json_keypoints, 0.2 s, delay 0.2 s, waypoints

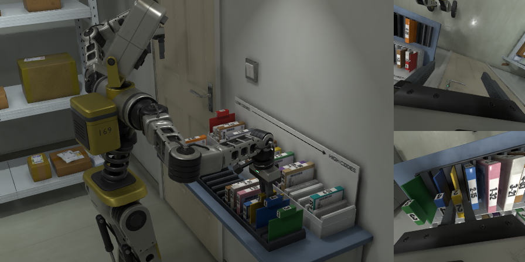R 293 -491 116, 14 -2 -99, 12 99 0, 17. L 380 360 396, 0 0 -100, 0 100 0, 110. Base. Camera -590 -1447 941, 50 76 -41, 83 -56 -3
{"right": {"points": [275.9, -488.6, 235.3, 290.5, -509.5, 116.5, 294.9, -472.4, 116.4]}, "left": {"points": [379.8, 360.4, 515.8, 379.8, 425.2, 395.7, 379.9, 295.2, 395.9]}, "base": [0.0, 0.0, 0.000]}

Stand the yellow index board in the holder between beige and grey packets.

{"right": {"points": [276.2, -489.5, 279.8, 291.6, -501.1, 160.9, 294.1, -481.2, 161.0]}, "left": {"points": [380.0, 359.5, 516.0, 380.0, 424.3, 395.9, 380.2, 294.3, 396.1]}, "base": [-0.1, 0.1, 0.000]}
